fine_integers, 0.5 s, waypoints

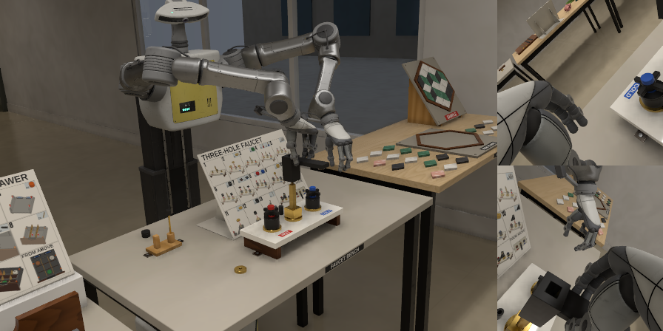R 700 -36 267, 0 0 -100, -2 100 0, 29, tips 15 28 134, 26 73 135, 8 74 135, -11 47 60. L 639 214 172, 0 -1 -100, -97 26 0, 46, tips 14 -20 134, 26 -82 136, 7 -82 135, -11 -44 71. Base. Camera 1692 -1122 717, -72 63 -30, 67 74 -6
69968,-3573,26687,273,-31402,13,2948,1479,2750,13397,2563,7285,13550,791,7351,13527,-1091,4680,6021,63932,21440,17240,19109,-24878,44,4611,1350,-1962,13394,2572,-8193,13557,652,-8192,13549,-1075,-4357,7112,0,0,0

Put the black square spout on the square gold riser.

69945,-3484,24974,564,-31353,-57,1487,1881,6755,11680,2302,5108,12833,557,5256,12624,-1090,4688,6024,64000,21520,17167,19112,-24879,19,4575,1300,-1866,13394,2566,-8156,13554,746,-8199,13544,-1077,-4356,7122,10,3,3
